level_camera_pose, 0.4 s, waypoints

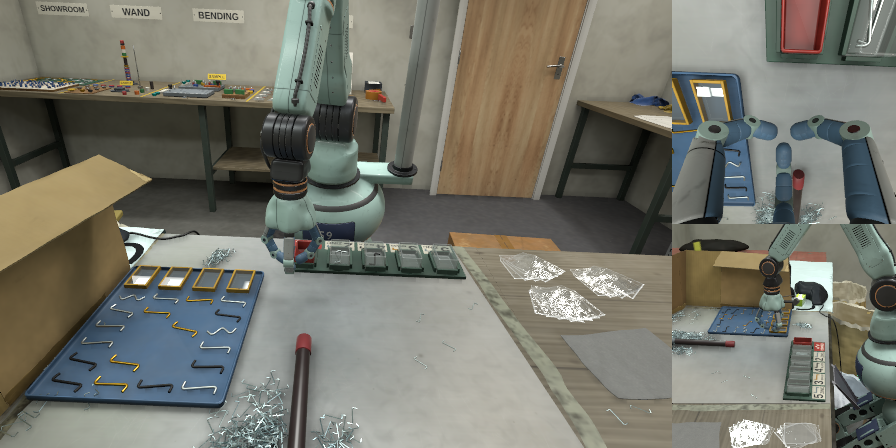R -69 422 653, 0 100 1, 88 0 -48, 17, tips 0 -17 133, 14 8 132, -15 8 132. Base. Camera 488, 2 45 89, 100 -4 0
R483606413500600501588500452017t500500500i500500500m500500500 B500500500

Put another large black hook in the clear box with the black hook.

R469606404500600500552500415018t500499500
